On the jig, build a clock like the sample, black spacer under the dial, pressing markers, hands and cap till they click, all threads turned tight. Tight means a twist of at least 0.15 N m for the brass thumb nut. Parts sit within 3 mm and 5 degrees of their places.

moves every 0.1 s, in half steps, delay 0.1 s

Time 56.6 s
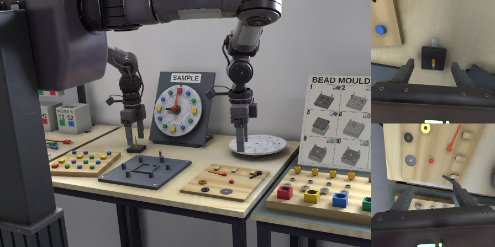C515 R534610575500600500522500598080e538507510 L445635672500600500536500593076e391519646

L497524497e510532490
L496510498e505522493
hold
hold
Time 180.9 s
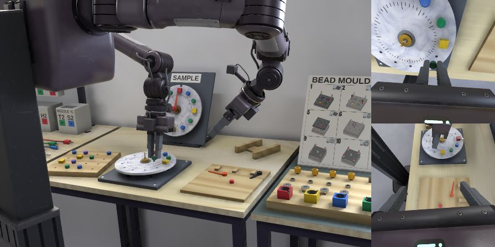C515 R517596575436572528540500592110e535512491 L468625599489597480588500453014e423525653

L500506500
hold
hold
L497504500
L499510498
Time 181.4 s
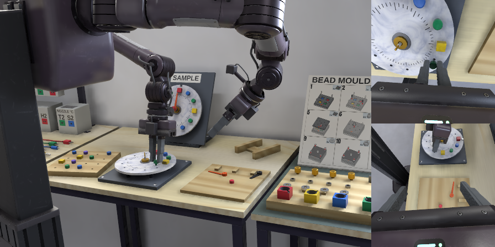C515 R517596575436572528540500592110e535512491 L469626599489597480588500453014e423526653

L499510498
L497508500
L500506503
L499504506502500499500
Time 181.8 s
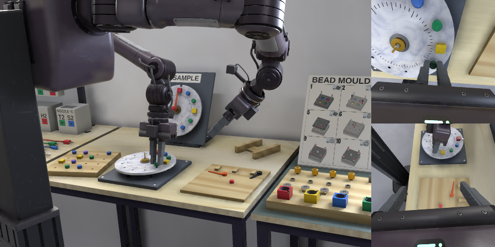C515 R517596575436572528540500592110e535512491 L469628599489597480588500453014e424527652

L501504504512500493500e504494499
L500504503521500488500
L497504500525500487500
L496502498525500487500
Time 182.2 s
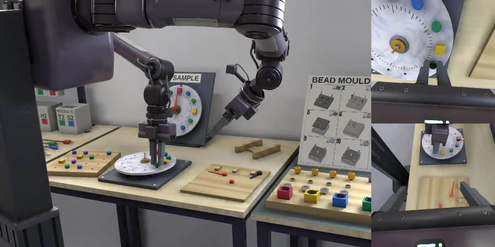C515 R517596575436572528540500592110e535512492 L469629599495599490588500453015e426526651

L497500500515500490500
hold
hold
L497510500500500500500
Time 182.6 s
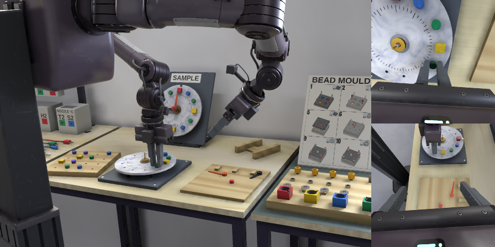C515 R517596575436572528540500592110e535512492 L469630599500600499588500453014e427526650

L497518500
L496520501
hold
L496510501
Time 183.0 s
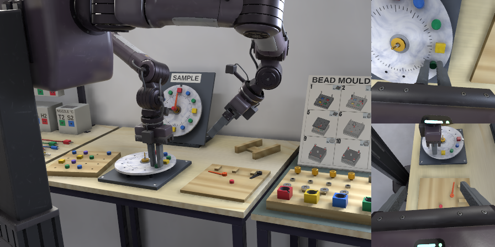C515 R516596575436572528540500592110e535512492 L469630599500600500588499453014e427527650

L496502501500500500512
L496500501
hold
L497498500500500500500
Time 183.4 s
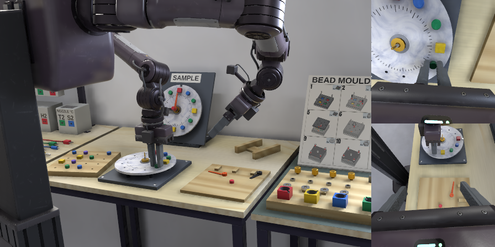C515 R517596575436572528540500592110e535512492 L469630599500600500588500453026e427527650

L496498498
hold
hold
hold
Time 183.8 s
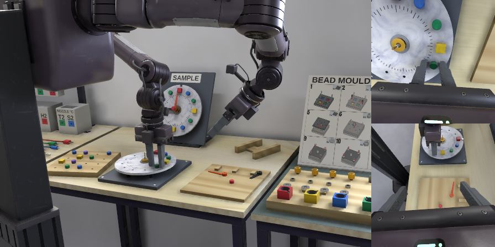C515 R517596575436572528540500592110e535512492 L469630599500600500588500453026e427527650

L497484500
L494470502
L474472509500496500500
L449478516500490500500e467480527
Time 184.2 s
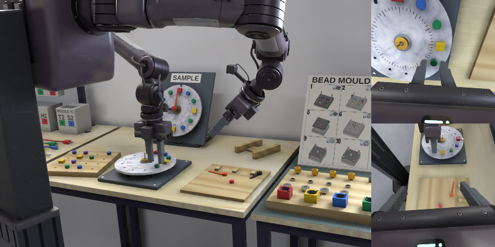C515 R517596575436572528540500592110e535512492 L467626600500600500589500454026e425524652

L425484525500482500500e445484534
L407490532500474500500
L395496536500466500500
L390498539500460500500
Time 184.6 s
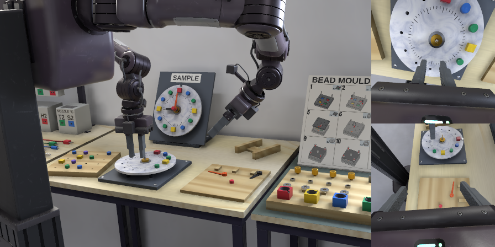C515 R517596575436572528540500592110e535512492 L448623607500600500596500472026e408522661

L385500537500458500500
L387502536500458500500
L388506537501458502500e367478505
L390510539501460502500e358478487
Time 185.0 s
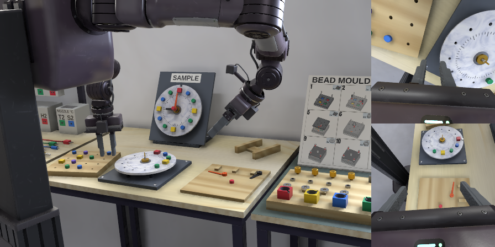C515 R517596575436572528540500592110e535512492 L423624615500600500600500505026e378519665

L401512534500466500500e355484469
L412514528500474500500
L435520522500484500500
L457522514500492500500
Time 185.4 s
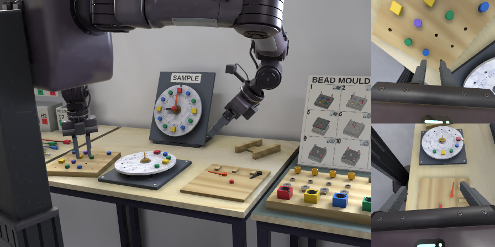C515 R516596575436572528540500592110e535512492 L405627622500600500597500525026e352515657

L479514506
hold
hold
hold
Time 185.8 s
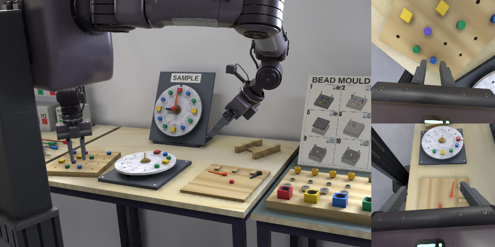C515 R517596575436572527540500592110e535512492 L402629623500600500597500526026e349514656

hold
hold
hold
L500500497
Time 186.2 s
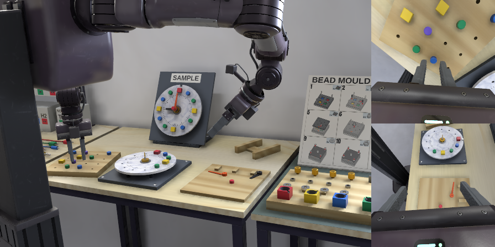C515 R516596575436572528540500592110e535512492 L402629623500600500597500526026e349514656

hold
hold
hold
L499514498
L499530498
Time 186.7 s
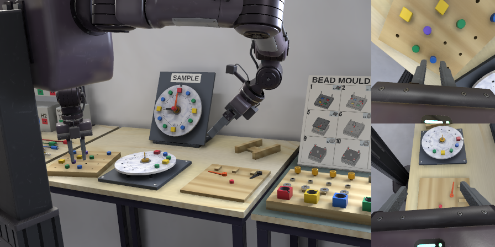C515 R517596575436572528540500592110e535512492 L402629623500600500597500526026e350515657

L500528500
L499520498
L497510500
hold
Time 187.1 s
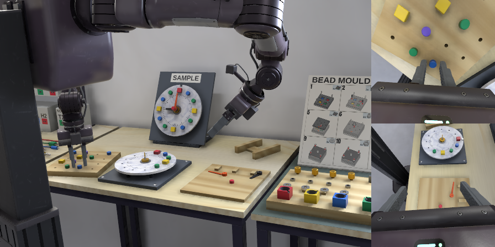C515 R517596575436572528540500592110e535512492 L402635623500600500597500526026e353518658

hold
L499500498500500500474
hold
L499500498
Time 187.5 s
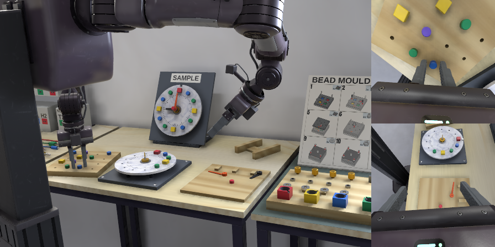C515 R517596575436572528540500592110e535512492 L402635623500600500597500526026e353518658

hold
hold
hold
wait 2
L499486498
